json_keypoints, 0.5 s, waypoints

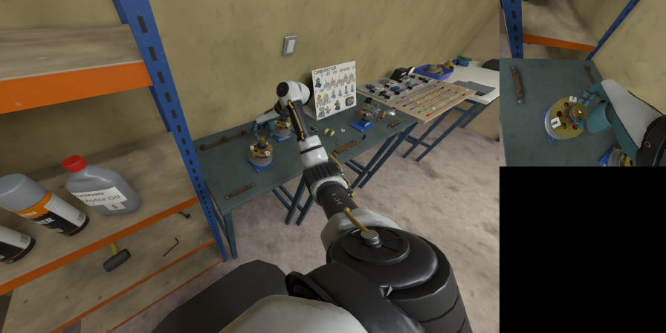R 544 -406 160, -5 5 -100, 74 67 0, 25, tips 14 27 124, 24 66 125, 6 67 125, -10 40 63, -21 39 57. Base. Head -31 46. Camera 75 -47 611, 57 -36 -73, -52 -85 1
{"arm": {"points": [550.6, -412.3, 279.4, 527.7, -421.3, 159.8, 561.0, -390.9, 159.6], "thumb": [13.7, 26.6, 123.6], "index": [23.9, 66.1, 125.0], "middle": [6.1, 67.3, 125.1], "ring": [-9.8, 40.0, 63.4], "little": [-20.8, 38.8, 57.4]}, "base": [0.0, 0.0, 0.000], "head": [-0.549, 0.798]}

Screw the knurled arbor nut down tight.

{"arm": {"points": [545.1, -416.1, 279.2, 530.6, -406.8, 159.7, 557.7, -406.4, 159.5], "thumb": [22.0, 64.3, 106.7], "index": [20.9, 46.1, 118.0], "middle": [5.2, 46.0, 115.2], "ring": [-9.7, 39.8, 57.9], "little": [-20.4, 38.9, 53.1]}}
